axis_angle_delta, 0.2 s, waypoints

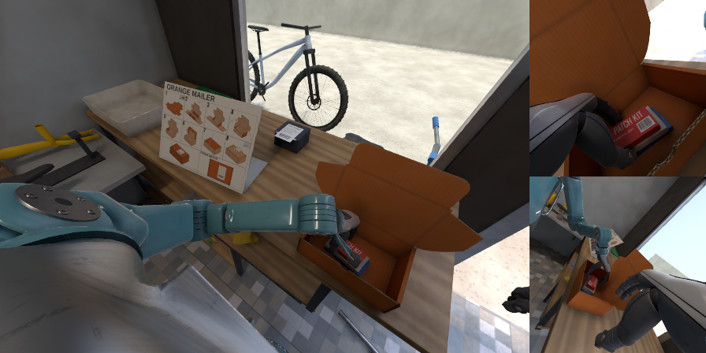R 396 -241 202, 12 27 -96, 40 87 30, 73, tips 15 3 124, 21 91 125, 4 91 126. L 453 36 48, -2 -15 -99, -98 17 0, 56, tips 15 -11 125, 21 -82 126, 4 -83 125. Base. Head 38 46. Camera 135 49 555, 55 43 -72, 61 -79 0

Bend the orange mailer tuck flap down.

right position: 0.0 0.0 0.0; gripper: 7.3; thumb: 0.0 0.0 0.0; index: 0.0 -0.1 0.0; middle: 0.0 0.0 0.0
left position: 0.0 0.0 0.0; gripper: 5.7; thumb: 0.0 0.0 0.0; index: 0.0 0.0 0.0; middle: 0.0 0.0 0.1
base: 0.0 0.0 0.0
head: -0.2 0.0
